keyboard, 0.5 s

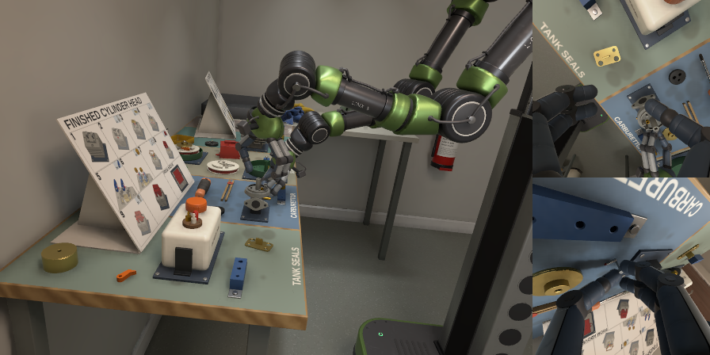R 33 396 971, -41 70 -58, 48 -37 -79, 0, tips 0 -8 145, 12 7 147, -12 4 146. L 12 276 774, 0 100 -5, -76 3 65, 53, tips 0 35 133, 12 -34 134, -12 -34 134. Base. Camera 426, 3 34 94, 100 -9 0

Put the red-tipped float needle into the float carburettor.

R> a1 r8
